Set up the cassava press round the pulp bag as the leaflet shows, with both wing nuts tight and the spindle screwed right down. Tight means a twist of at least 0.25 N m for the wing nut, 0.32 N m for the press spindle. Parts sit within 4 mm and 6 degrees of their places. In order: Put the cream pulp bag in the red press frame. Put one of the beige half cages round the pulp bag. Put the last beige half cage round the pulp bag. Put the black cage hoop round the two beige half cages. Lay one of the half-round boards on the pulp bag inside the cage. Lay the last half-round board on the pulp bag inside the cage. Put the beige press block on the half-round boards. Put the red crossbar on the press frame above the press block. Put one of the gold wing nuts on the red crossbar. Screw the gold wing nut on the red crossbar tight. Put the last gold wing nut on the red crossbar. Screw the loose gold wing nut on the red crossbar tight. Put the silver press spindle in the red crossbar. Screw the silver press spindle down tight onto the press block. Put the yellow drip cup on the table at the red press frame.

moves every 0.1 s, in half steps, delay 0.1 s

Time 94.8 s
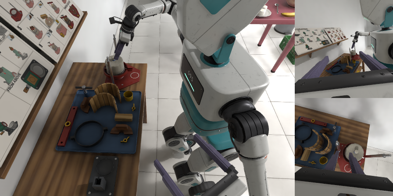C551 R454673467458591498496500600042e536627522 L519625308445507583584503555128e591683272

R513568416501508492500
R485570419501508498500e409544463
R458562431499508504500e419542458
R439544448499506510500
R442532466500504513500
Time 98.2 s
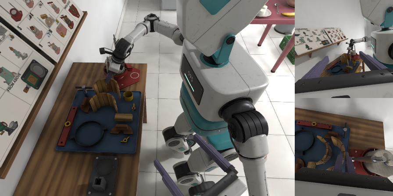C551 R439693443454589503506500600010e505645507 L519625308445507583584503555128e591684271

R499380504e482464492
R499380515e485460493
R501380523
R501382530e489460494
R501386534e500444500 Le501500498
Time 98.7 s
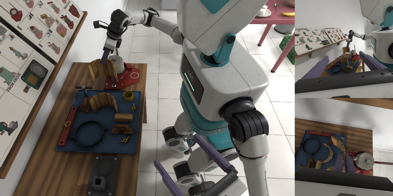C551 R440660447454589503506500600010e501635505 L519625308445507583584503555128e591683272

R503400541e514440509
R504420552e523454514
R504450577e539482528
R505478601e559506543
R506498614e573514547
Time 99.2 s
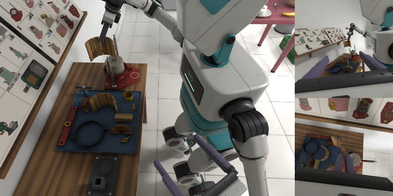C551 R441639463454589503506500600010e506624508 L519625307445507583584503555128e591683272

R508512616
R507536606
R506562595
R507578587
R506584578
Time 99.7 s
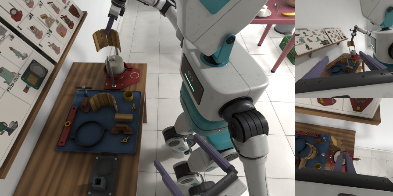C551 R443649492454589503506500600010e527629520 L519625308445507583584503555128e591683272

R505586561
R504582539
R503566518
R501544504
R500520500
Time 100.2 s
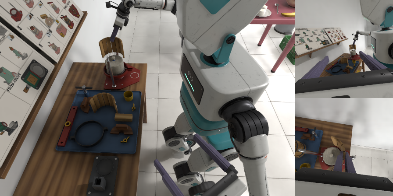C551 R444670504454589503506500600010e544629523 L519625308445507583584503555128e591683272

R502506501
hold
hold
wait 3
R500516500
R500536500
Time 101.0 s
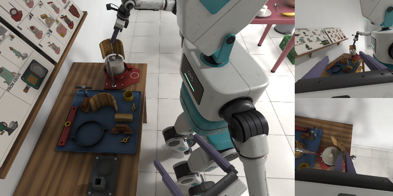C551 R444672504454589503506500600010e545629523 L519625308445507583584503555128e591683272

R500548500
R500552500
R503548499
R503540499500498500500
R500536500e502504501
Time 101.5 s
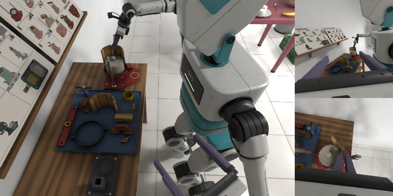C551 R444684504454589503506500600010e547628523 L519625308445507583584503555128e591683272

R500536500e497510501
R500524500e498506499
R500512500e498498499
R502506501
hold
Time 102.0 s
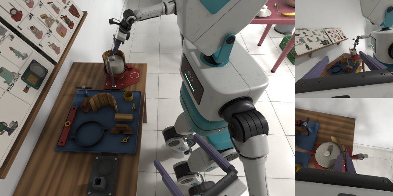C551 R444692504454589503505500600010e547629523 L519625308445507583584503555128e591683272

hold
hold
R500500500500500500515
R500500500500500500512
hold
hold
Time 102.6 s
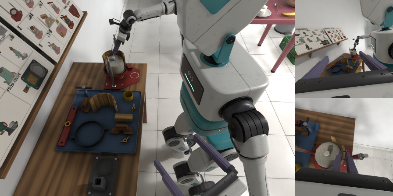C551 R444692504454589503505500600023e547629523 L519625308445507583584503555128e591683272

R500488500
R500468500
R500438500
R500408500
R499396497500498500500
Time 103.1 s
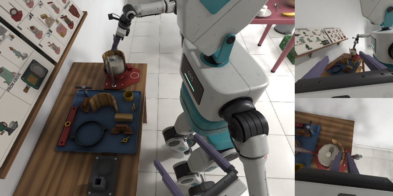C551 R444682504454589503505500600022e547629523 L519625308445507583584503555128e591683272

R498396493501494498500
R499414478501480496500
R497444459500460494500
R496472442501442490500
R496490431504432489500
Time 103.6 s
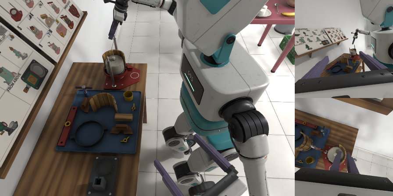C551 R443660497458590493483500599022e539629522 L519625308445507583584503555128e591683272

R497498427504428489500
R498500430505426491500
R499502432507426492500
R499502432509426492500
R499502432509426492500e431494467 Le500502500
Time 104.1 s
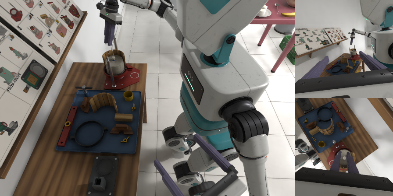C551 R443660478478594475424500565022e523630518 L519625308445507583584503555128e591683272

R499502434510426495500
R498500436511426497500
R498502436511426497500
R497502438511426499500
R497504438510426501500e451482456
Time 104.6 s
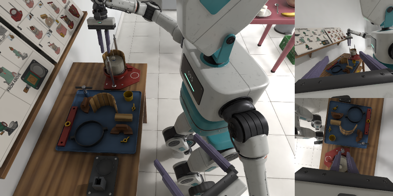C551 R442660460500597477400500499022e504628507 L519625308445507583584503555128e591683272

R495514439509426503500e461468460
R494530441511426506500
R492550441511428506500
R493568439508428507500
R490580440506426508500
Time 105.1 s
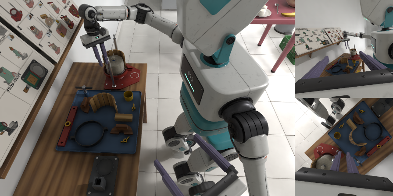C551 R441669444508599491424500435022e492625495 L519625308445507583584503555128e591683271

R490584440505426510500
R490584440505430510500
R492578442503434509500
R492564453501446509500
R494544468500462506500
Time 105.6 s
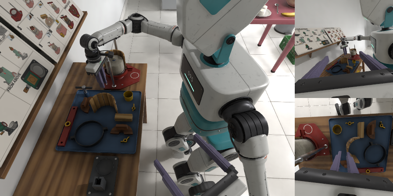C551 R438691428503600500480500402022e484633486 L519625308445507583584503555128e591683271

R496526482501478504500
hold
R501502498499498502500
hold
hold
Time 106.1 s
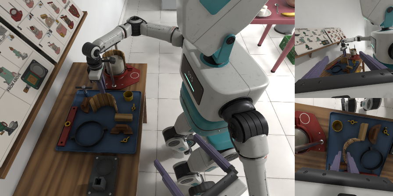C551 R437695424500600500495500400022e483635483 L519625308445507583584503555128e591683272

hold
hold
hold
R499500502
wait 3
R500514500500500500508
R500528500
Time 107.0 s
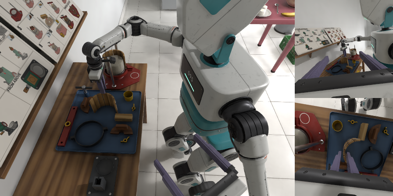C551 R437696424500600500494500400022e483635484 L519625308445507583584503555128e591684272

R500536500
R500538500498498499500
R500534500
R497526501500500500500e500500500
R500514500e500498500
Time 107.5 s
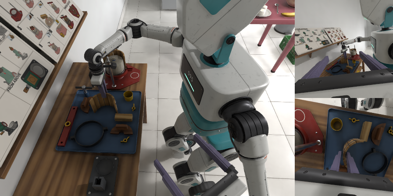C551 R437705424500600500495500400023e483639484 L519625308445507583584503555128e591684272

hold
hold
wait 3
R500500500500500500470
hold
hold
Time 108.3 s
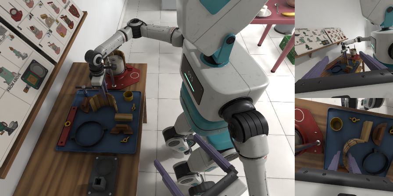C551 R437706424500600500495500400030e483639484 L519625308445507583584503555128e591683272

hold
hold
hold
R500488500
R499468502
R500438506500512500500
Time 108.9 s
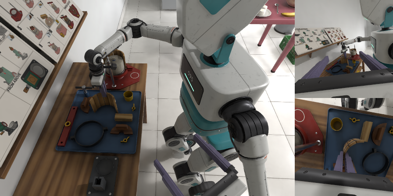C551 R437704424500600500495500400008e483638484 L519625308445507583584503555128e591683272

R502410513500528500500
R503398522500546500500
R504400531500562500500
R504404537500570500500
R504406539500574500500e515452518
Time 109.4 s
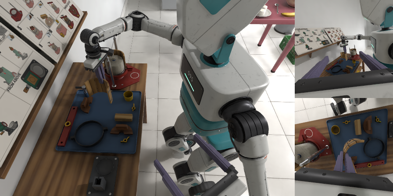C551 R438680430500600500456500410008e485630486 L519625308445507583584503555128e591683272

R504406537500574500500e516438514
R504406537500574500500e523428514
R506406538500574500500e526426511
R504406537500574500500e528424505
R504414537500574500500e531426502
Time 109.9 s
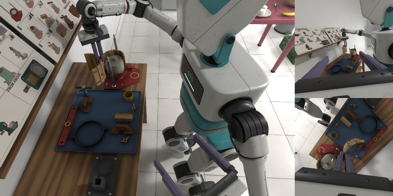C551 R439654441500600500408500460008e490613490 L519625308445507583584503555128e591684272

R504428537500572500500e532440504
R504450537500572500500e530454506
R504470537500574500500e526472511
R504484537502574501500e520488515
R504494537502572501500e517498518
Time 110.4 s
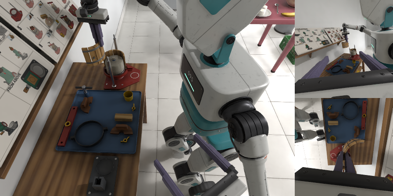C551 R441640451500600499404500529008e498599492 L519625308445507583584503555128e591684272

R504498537500572500500e518504521
R504500539500574500500e517504518
R504500539502574501500e517504518
R506504538502574501500e515504518
R507516536500572500500e518510523
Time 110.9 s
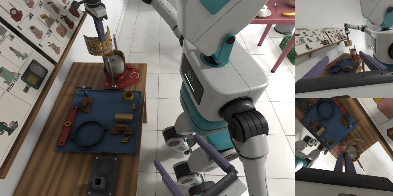C551 R442640462500600500445500584008e502599497 L519625308445507583584503555128e591683272

R505534535500570500500
R502560532500562500500
R502590526502548501500
R503602516500532500500
R503598509500520500500
